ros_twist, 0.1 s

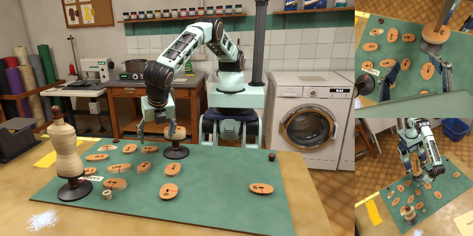R 552 -238 137, -41 -24 -88, -50 86 0, 94. Base. Camera 1316 48 517, -90 -24 -36, -24 97 -5

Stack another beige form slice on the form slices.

twist: {linear: {x: 0.134, y: -0.106, z: -0.055}, angular: {x: 0.00, y: 0.00, z: 1.08}}
gripper: {position: 0.078}
cmd_vel: {linear: {x: 0.000, y: 0.000}, angular: {z: 0.00}}
